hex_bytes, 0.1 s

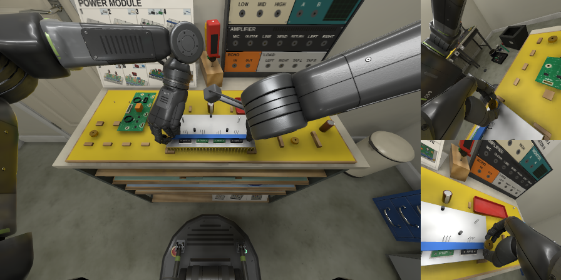R 120 333 235, 0 100 0, 48 0 88, 20, tips 15 29 124, 24 63 126, 6 65 125, -10 43 56, -22 41 51. L -118 334 238, 0 100 0, 47 0 88, 20, tips 16 -29 124, 24 -64 125, 6 -66 126, -10 -43 56, -22 -42 51. Base. Head 0 45. Camera 411, 0 84 54, 100 0 0

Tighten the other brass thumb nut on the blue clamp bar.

7F68037FD80180056CBB38007DA80080181280180081180180080080080080080080A7FE7FF7F37F6566BD280B8138007FF7E37FE7FF7E5801800800800800800800800800800800800
